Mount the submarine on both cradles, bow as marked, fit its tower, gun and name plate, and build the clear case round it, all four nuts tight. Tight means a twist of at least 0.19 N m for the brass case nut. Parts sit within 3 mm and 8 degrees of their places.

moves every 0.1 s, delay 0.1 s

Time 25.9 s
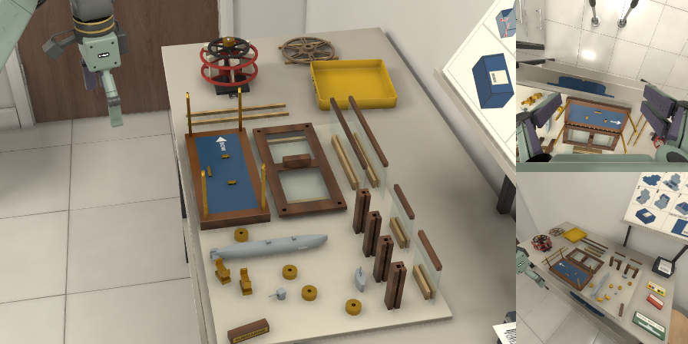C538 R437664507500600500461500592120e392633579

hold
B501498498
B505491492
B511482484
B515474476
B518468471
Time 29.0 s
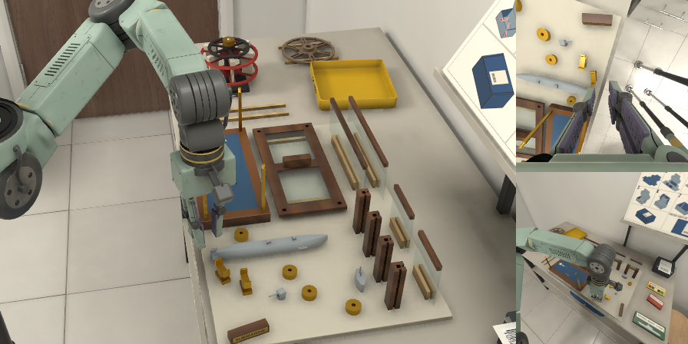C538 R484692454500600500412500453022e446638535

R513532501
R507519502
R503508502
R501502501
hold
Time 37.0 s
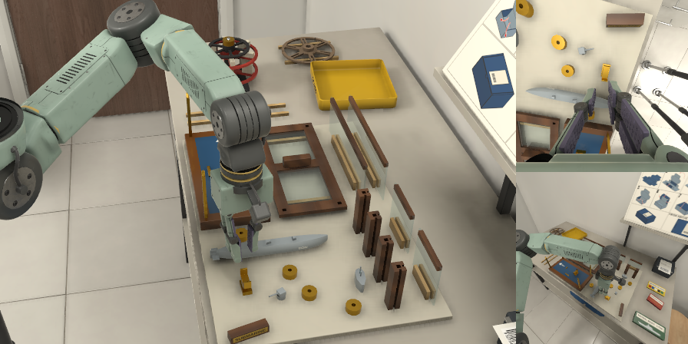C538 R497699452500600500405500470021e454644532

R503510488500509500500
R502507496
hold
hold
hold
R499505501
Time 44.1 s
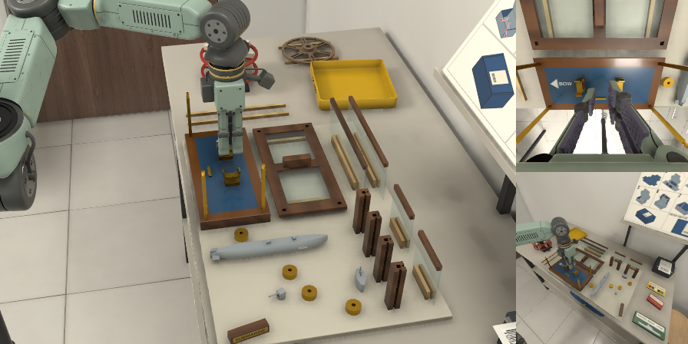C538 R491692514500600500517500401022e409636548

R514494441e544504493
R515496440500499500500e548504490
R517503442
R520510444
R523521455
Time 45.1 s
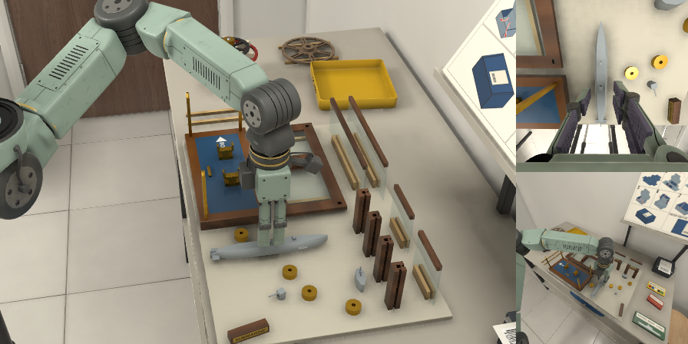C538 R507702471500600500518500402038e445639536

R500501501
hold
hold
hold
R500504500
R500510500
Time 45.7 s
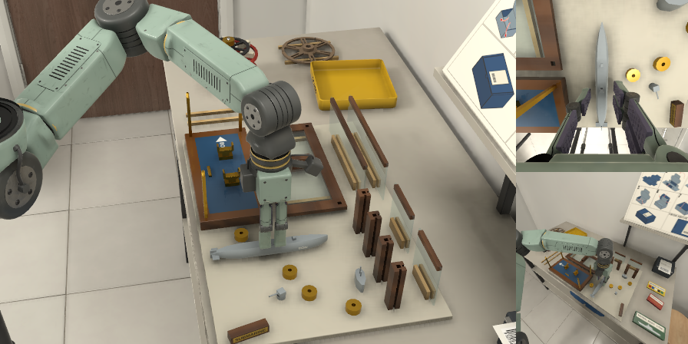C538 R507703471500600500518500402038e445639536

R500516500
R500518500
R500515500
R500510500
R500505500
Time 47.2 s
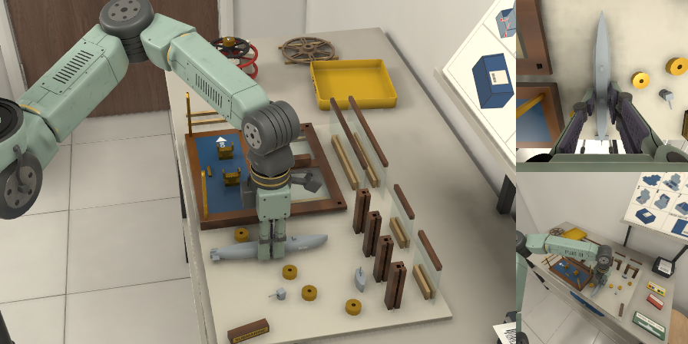C538 R507712471500600500518500402022e446643537

hold
hold
R500490500
R500478501
R499461503500498500500
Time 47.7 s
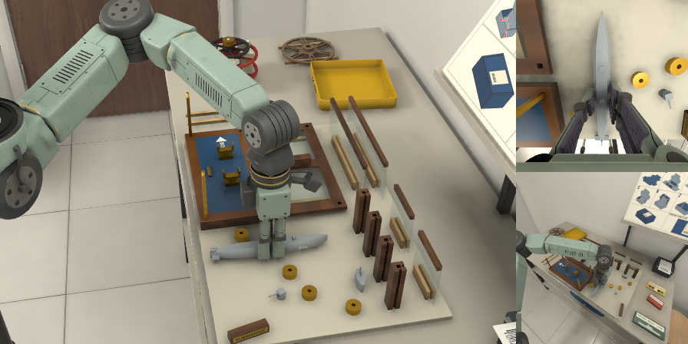C538 R507709471500600500518500402022e445640537

R498449505500495500500e493490500
R496445510500491500500e492494502
R494448516500486501500e487487502
R491457524500479501500
R488467530500473500500
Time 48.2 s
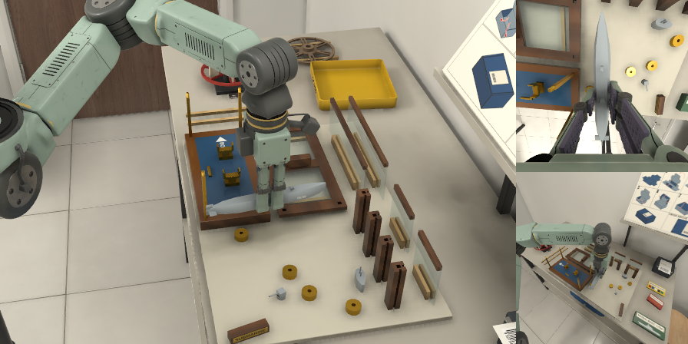C538 R505682477500600500535500406022e438633538

R487482534500470500500
R486494537500467501500e473505513
R486504538500467501500e474512515
R487510537500468500500e470505512
R486514537501467500500e468501509
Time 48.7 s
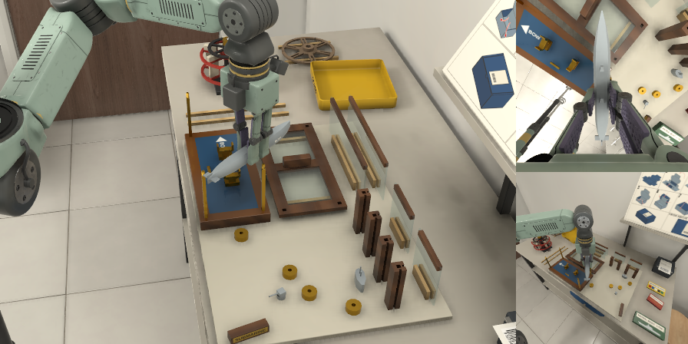C538 R498676496500600499582499442022e421632544

R486517537501467500500
R487520537500467500500
R488521535500469500500
R488524532500472500500e477510506
R489527526500477500500e483523510
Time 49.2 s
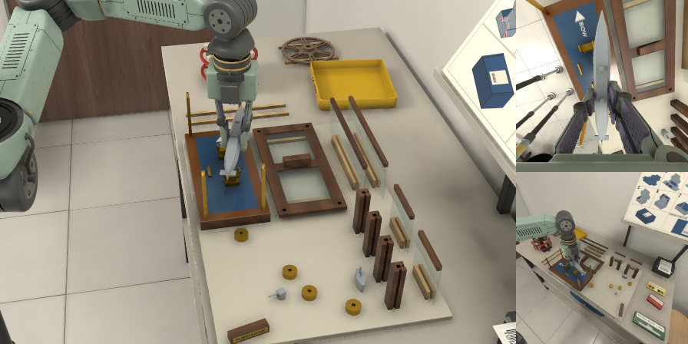C538 R491687516500600500600500501022e405635548

R494524514500487500500e493521508
R498518505e499512504
R500509500e501504501
Re501501500
hold
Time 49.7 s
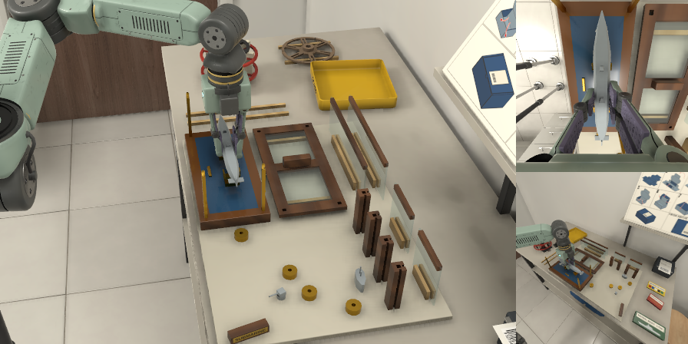C538 R488697522500600500598500517022e403641550

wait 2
R499501500
R499502501
R500505501
R500508500
R500509499
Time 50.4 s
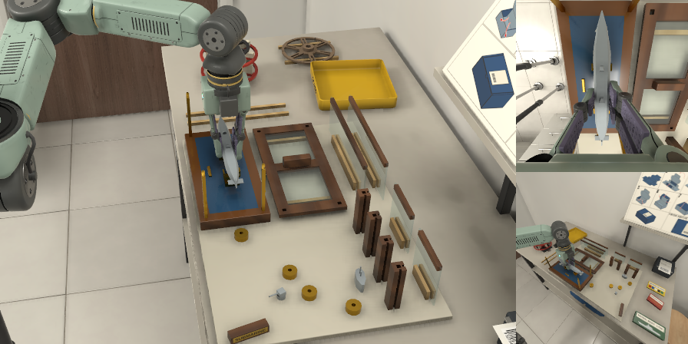C538 R488698522500600500599500517022e402642551

R500508500
hold
R500501500
hold
hold
R500501500500499500510
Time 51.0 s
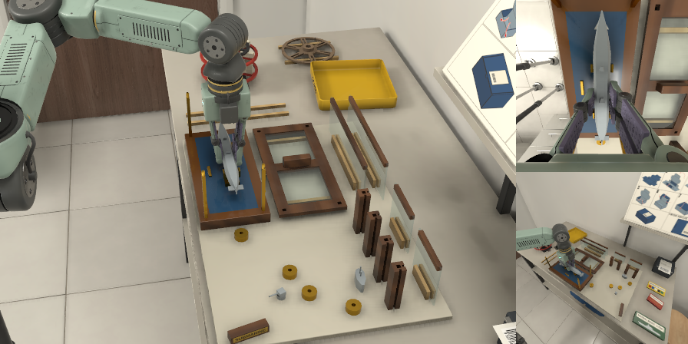C538 R488701522500600500599500517022e402643551

hold
hold
hold
hold
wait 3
R500489500
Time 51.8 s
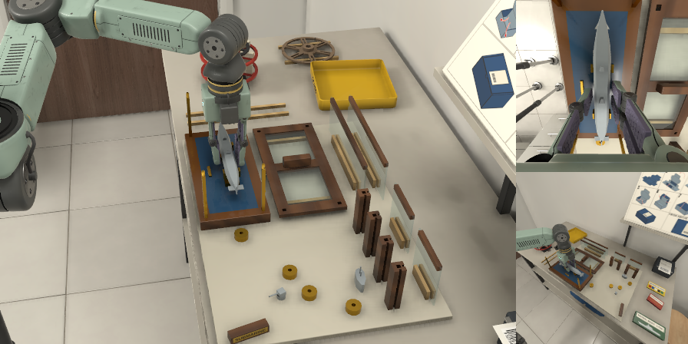C538 R488701522500600500598500518032e402643551

R500477500500501500500
R502466498500506500500
R505461494500512501500
R510464488500523501500
R514472483500533500518
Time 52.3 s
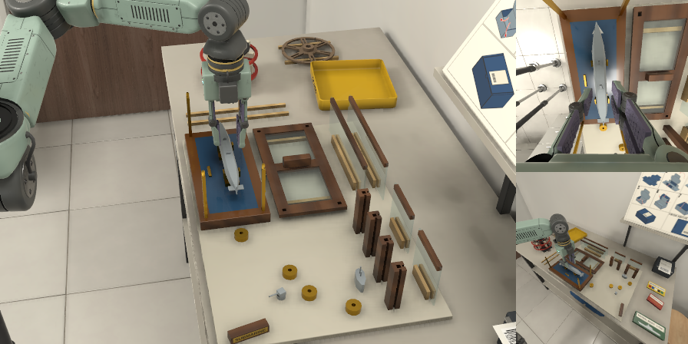C538 R490685520500600500600500505032e406636548

R516479480500539500500e528504498
R517486478500541500500e530507498
R517492479500541500500e530508497
R517494479500542500500
R518496478500543500500e527503494
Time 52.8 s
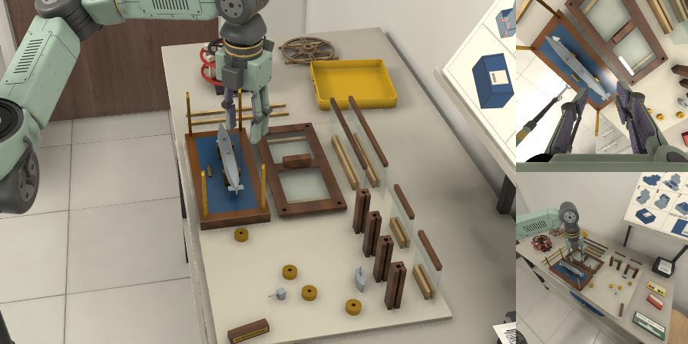C538 R499676509500600500576500435050e422640547

R518498478500543500500e523494491
R517500479500542499500e523498491
R517500478500543499500
R517501478500543500500e523499490
R517502479500542500500e521494488
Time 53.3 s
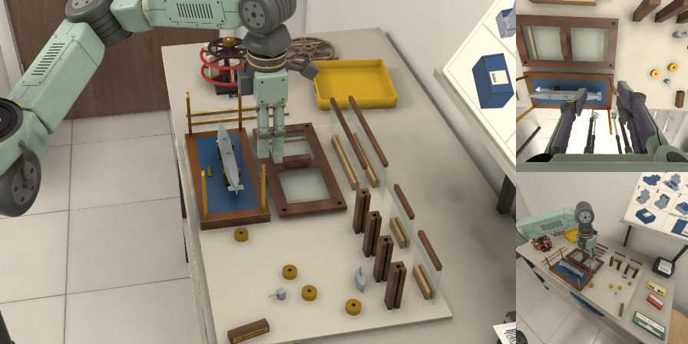C538 R508675497500600500504500400050e436639542

R517502479500542499500
R518504479500542499500
R518505478500543500500e522501487
R517504478500543500500e519496486
R517504478500543499500
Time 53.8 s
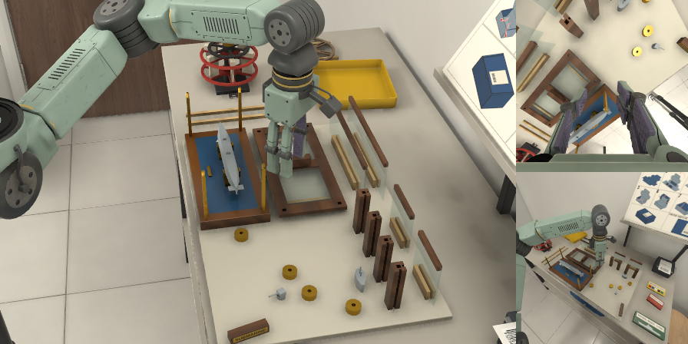C538 R518677485500600500431500428050e448639535

R518505479500542499500
R518506479500543500500e522505485
R517506479500542500500e517497484
R517506478500543499500e518501484
R517507479500542499500e519506484
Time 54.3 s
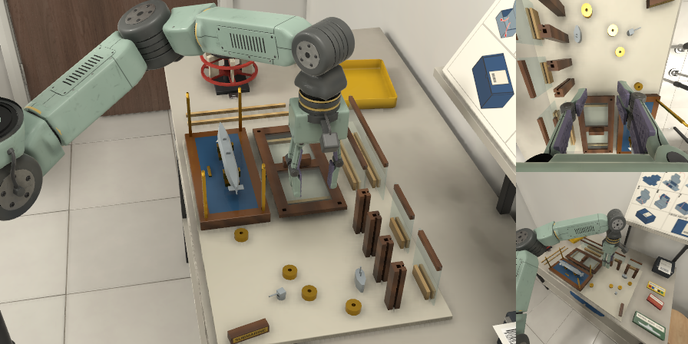C538 R528680473500600500400500501050e460641526

R517509479500541500500e520510483
R517509479500541500500
R517510478500542500500e516500481
R517512479500542499500e514498482
R516514480500541499500e515507483
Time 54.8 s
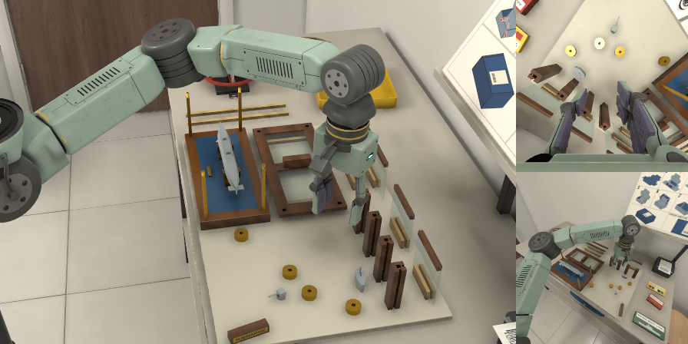C538 R537685461499600500430499572050e469644516

R517518480500541499500e516513483
R516523481500538500500e514514484
R513526484500532500500e512516487
R507524490500519499500
R502518497
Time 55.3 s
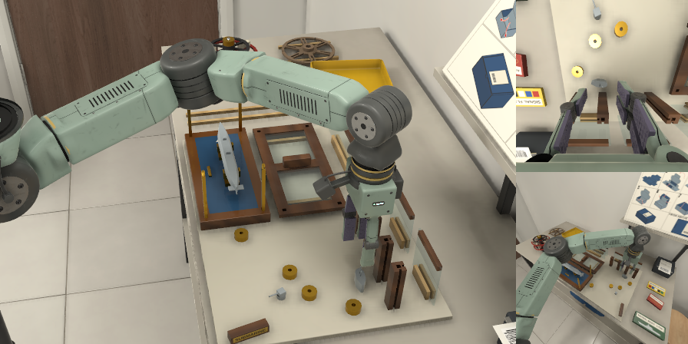C538 R545697452500600500491500600050e477652508

R500509500
R500503500
hold
hold
hold
R500506500
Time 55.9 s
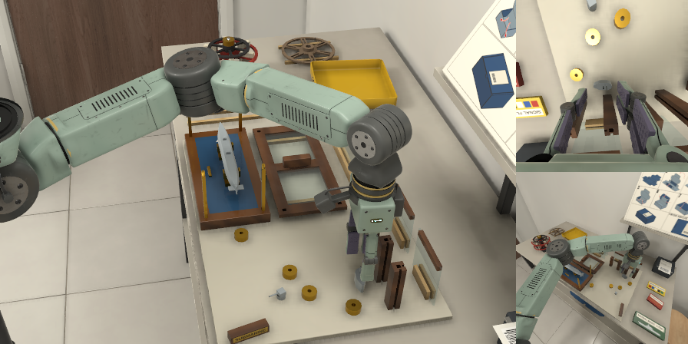C538 R545701451501600500493500600050e477653509

R500513500
R500519501
R500522501
R500519500
R499513500
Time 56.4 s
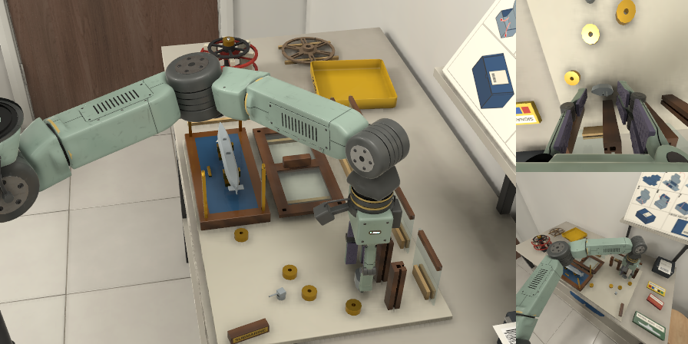C538 R545709451501600500493500600050e477658510

R500506500
hold
hold
R500499500500500500460
R500499500500500500460
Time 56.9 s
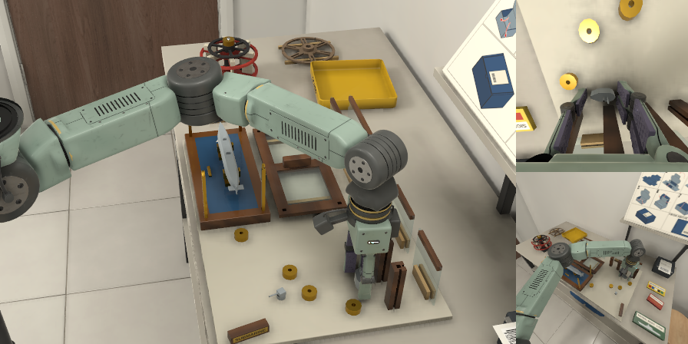C538 R545712451501600500493500600050e477658510

R500500500500500500460
R500500500500500500460
R500500500500500500462
hold
hold
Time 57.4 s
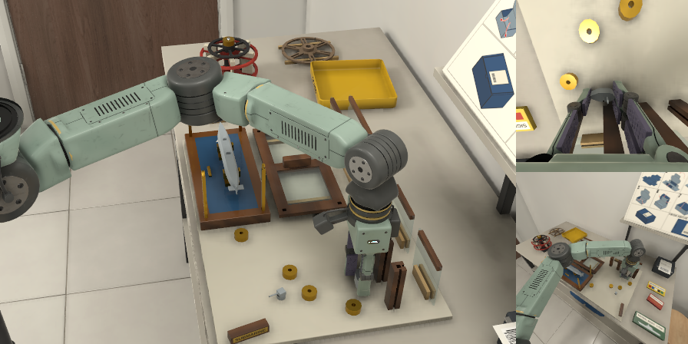C538 R545712451501600500493500600035e477658510

hold
hold
hold
R499490501
R498477503
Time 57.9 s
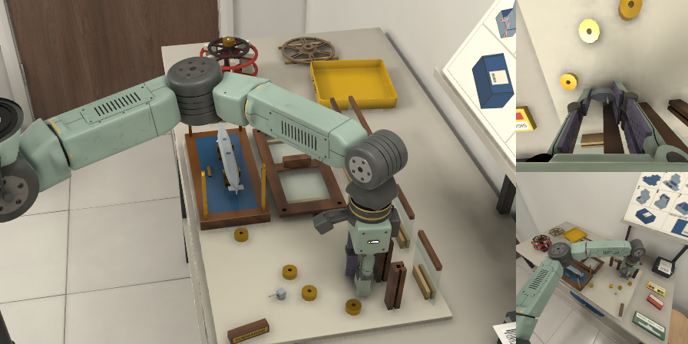C538 R545710451501600500493500600035e477657510

R492462509500499500500
R485453518
R477454528500499501500
R471461536500499501500
R466468542500498501500e463476534
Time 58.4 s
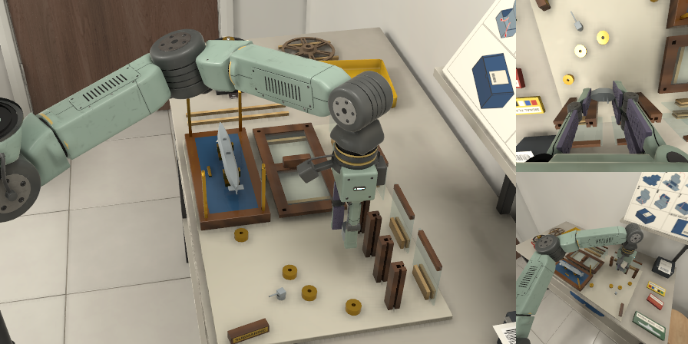C538 R535688463501600500491500600035e467646520

R464475543500498501500e458475533
R462479546500498501500
R461484547500498501500
R461488547500498501500
R461490547500498501500
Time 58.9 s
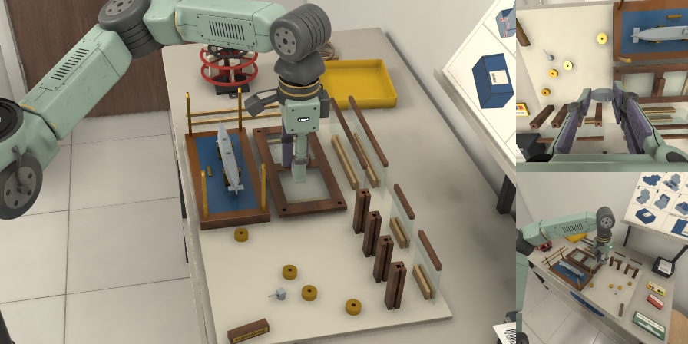C538 R515677488502600500487500599035e443639538

R460493549500498501500
R460498550500498501500e445497520
R461508548500497501500e442495516
R463517545500497501500e446505514
R471529536
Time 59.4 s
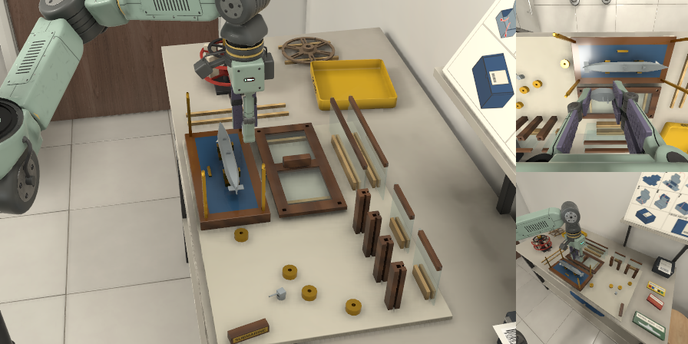C538 R494678514501600500482500598035e413640549

R481537524
R491532511
R497522503
R500510500
hold
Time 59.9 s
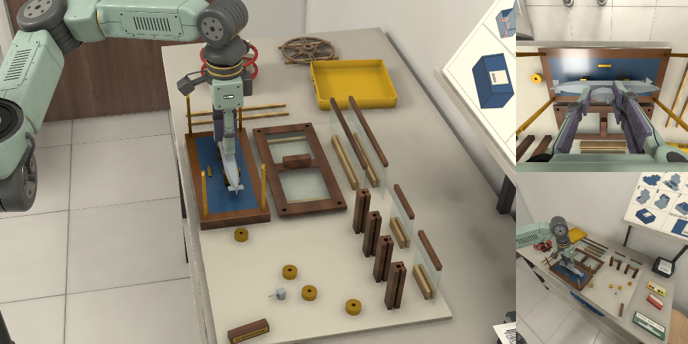C538 R488692521501600500482500598035e405649552

R500500500
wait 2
R500503500
R500506500
R500507500
R500506500
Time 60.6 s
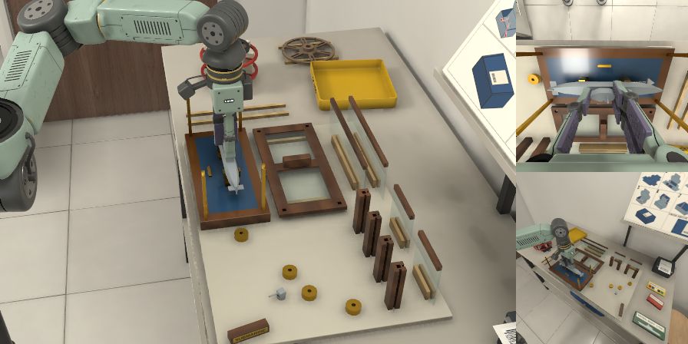C538 R488694521501600500482500598035e405650553

R500504500
hold
hold
R500501500500500500510
R500501500500500500509
hold
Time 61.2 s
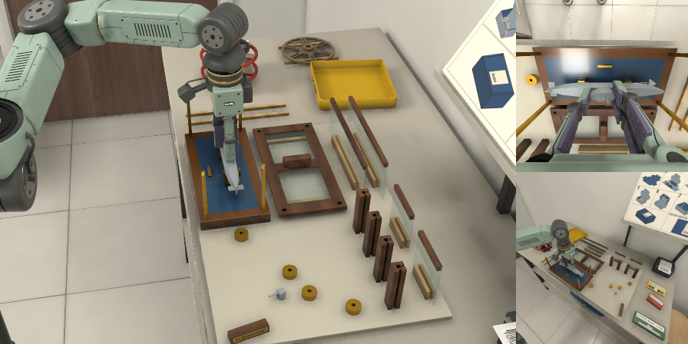C538 R488695521501600500482500598038e405651553

hold
hold
hold
R500489500
R500478500500499500500
R500468498500497500500
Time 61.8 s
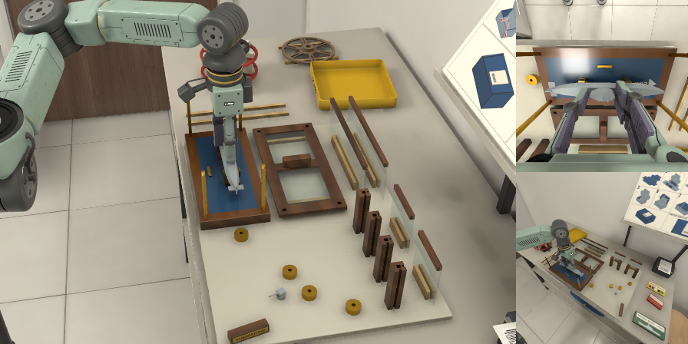C538 R488692521501600500482500598044e405648552

R502464494500492500500
R505467484500480500500
R507475476500469500480e511468488
R508484472500463501500e511468487
R509490470499460500500e514474487
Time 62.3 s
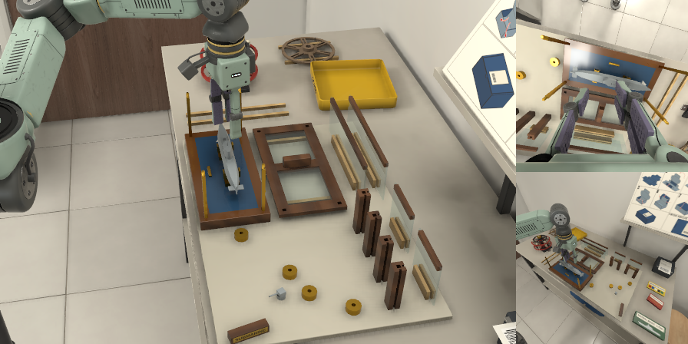C538 R491676513501600501448500585041e410633547

R509495470499460500500e517488492
R508498470500460500500e522498495
R509500470500459500500e522499495
R509501469499459500500e523501495
R509502469499459500500e524502494
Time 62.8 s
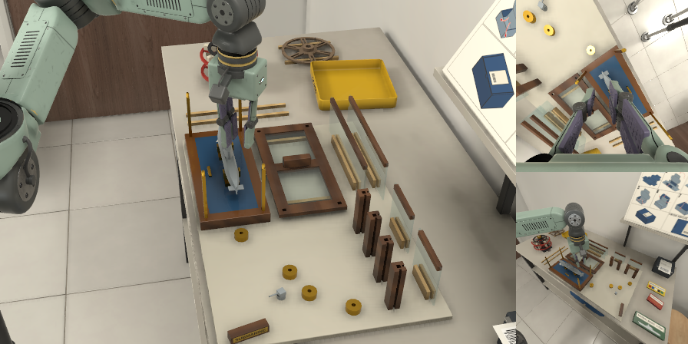C538 R496674496500600501403500525024e422630543

R509503470500460500500e523500492
R509503470500460500500e524502492
R508504469500459499500e524502491
R508505470500459499500e524503491
R509506470499459500500e526505490
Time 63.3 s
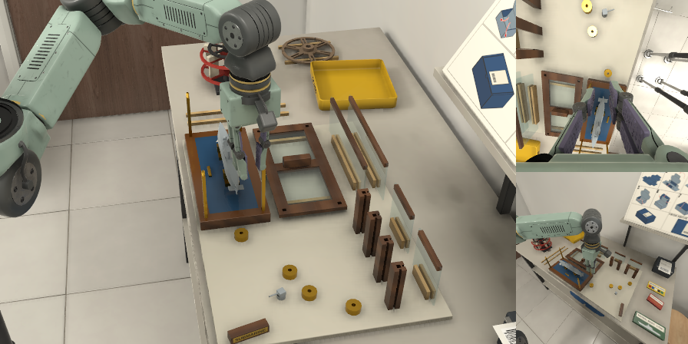C538 R500676479500600501413500451024e435630538

R509507470499459500500e526504488
R509509470500459500500e526507488
R509510470500460500500e523502486
R509512470500460499500e524505486
R508514471500460499500e522505486
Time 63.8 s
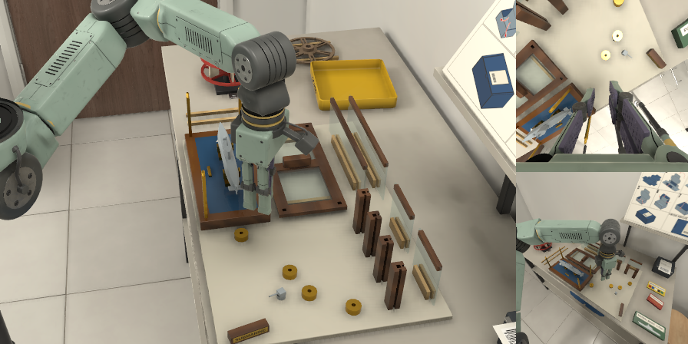C538 R505681462499600500472500404024e450632530

R508518471499460500500e524511486
R508522471499462500500e523509485
R507528472500464499500e520507485
R506534479500471499500e519518490
R505537484499478500500e517524494
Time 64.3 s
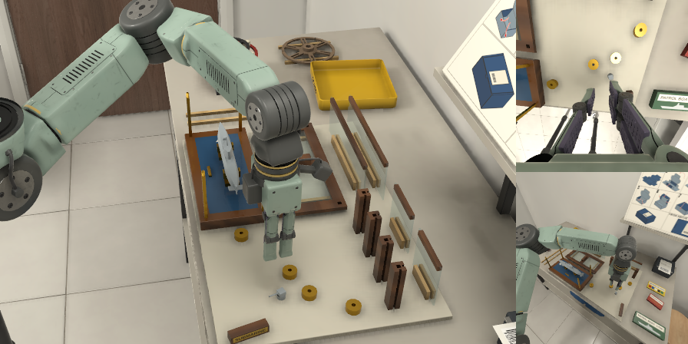C538 R509693447500600500541500409024e462639522

R503532491499488500500e510517497
R501521497e504510500
R500510501
R500503501500500500500
hold
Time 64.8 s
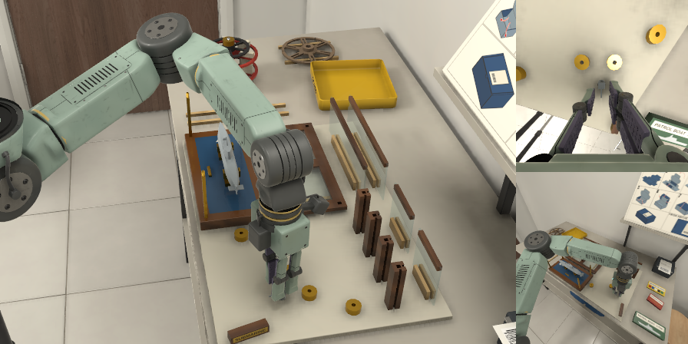C538 R511706444500600500554500416024e465644522

hold
R500505500
R500511500
R500512500
R500510500
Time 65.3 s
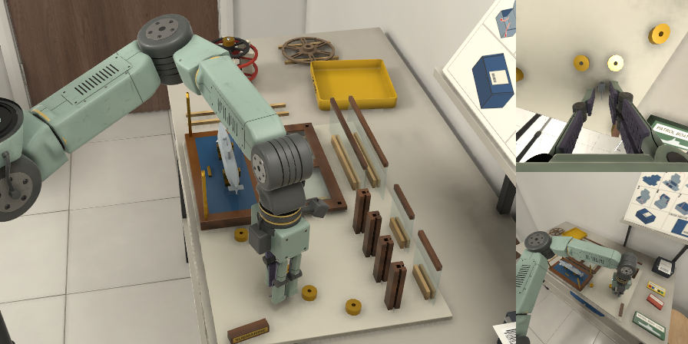C538 R511709444500600500554500416024e465646522

hold
hold
R500500500500500500476
hold
hold
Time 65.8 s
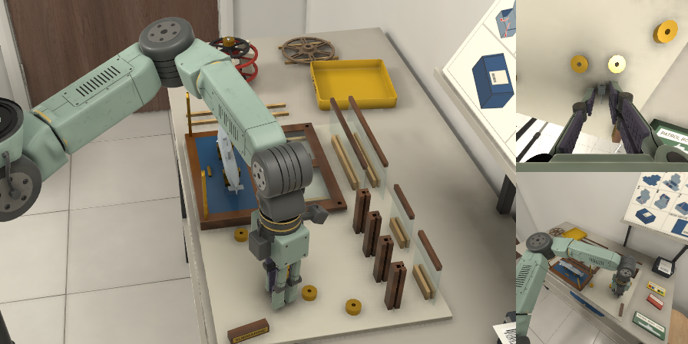C538 R511711444500600500554500416019e465646522

hold
hold
hold
hold
hold
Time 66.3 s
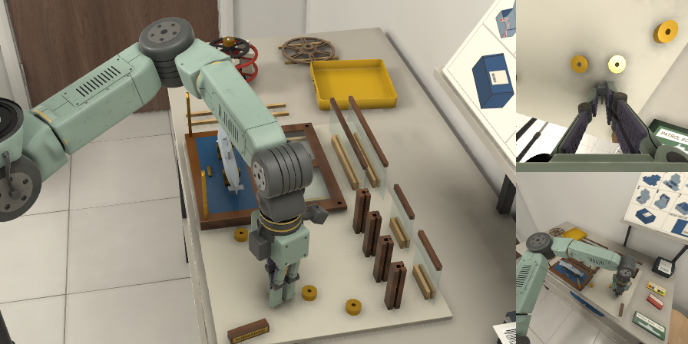C538 R511711444500600500554500416011e465646522

hold
hold
R499490503500502500500
R497480508500505500500
R492473521500513500500
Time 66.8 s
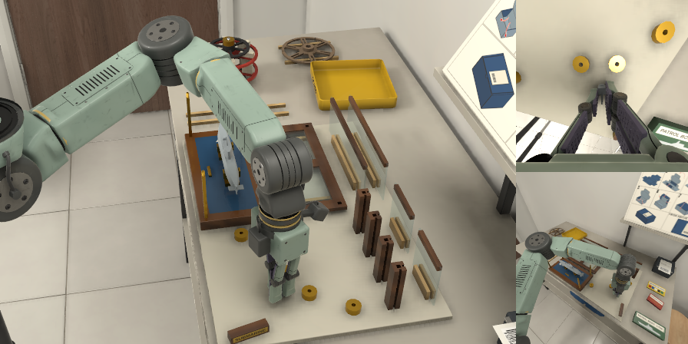C538 R510706445500600500551500414011e464644523

R488472533500521500500
R485475542500526500500
R484480544500527500500
R484482546501529501500e467510527
R484483546501529501500
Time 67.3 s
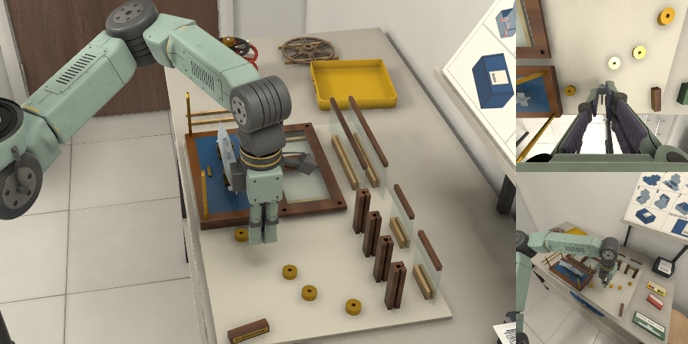C538 R502693467501600500507499400011e446645538

R483485546501529501500e462502522
R483486546501529500500e458495519
R484487546500529500500e458493515
R484489545500529501500e458491512
R484489546501530501500e458490509
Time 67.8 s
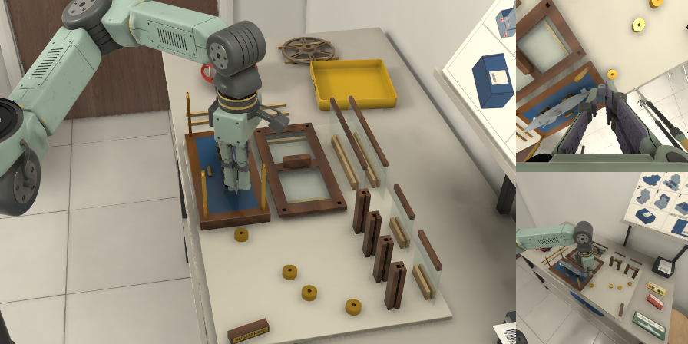C538 R493686493500600499453500412011e423644548

R485490546501530500500e461495507
R485491548500530500500e461495505
R486494548500530500500e466499504
R488497548501531500500e469499502
R491503547501530500500e474495499
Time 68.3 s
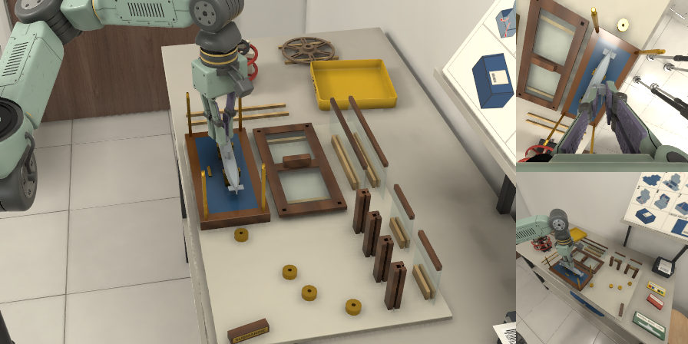C538 R485682519501600499413500451011e403642551

R496512543501527500500e480499500
R501519536501522500500e490510503
R504522522501513500500e499514504
R506519508
R504511501
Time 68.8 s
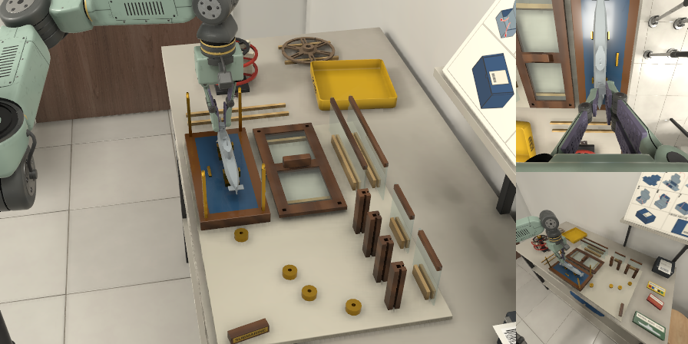C538 R486691535500600500402500481011e398646552

hold
hold
hold
hold
R500503499
R500505499
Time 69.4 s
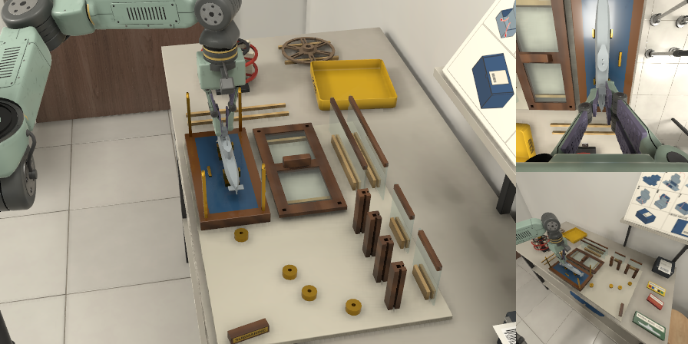C538 R486692534500600500402500481011e398647552

R500506500
R500506500
R500504500
hold
hold
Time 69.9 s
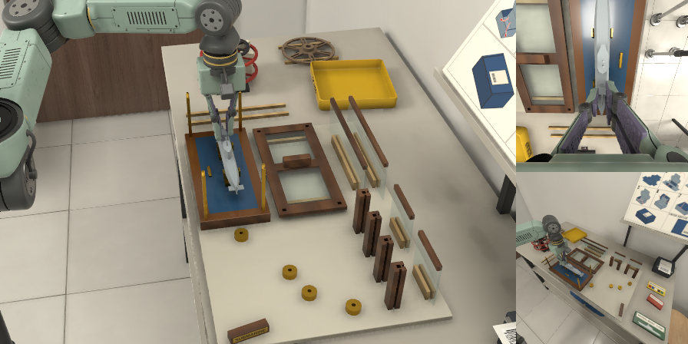C538 R486694534500600500402500481011e398648552

R500500500500501500510
R500500500500501500509
hold
hold
hold
